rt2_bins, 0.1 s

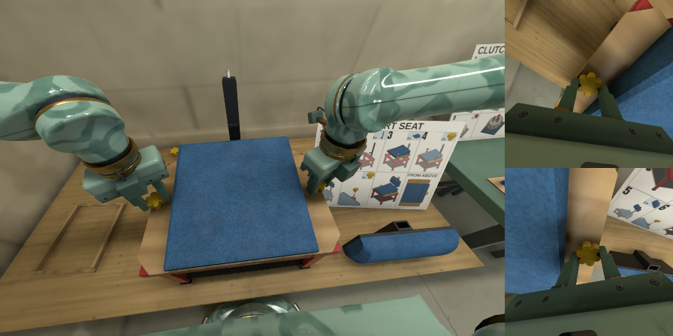R 374 -188 229, -1 -2 -100, 40 -92 1, 35. L 374 182 233, -1 -1 -100, 42 -91 0, 35. Base. Camera 173 -11 567, 62 -7 -78, -11 -99 0

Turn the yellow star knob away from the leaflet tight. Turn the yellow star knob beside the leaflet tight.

0 128 128 128 129 128 89 194 128 128 129 128 128 88 197 128 128 128
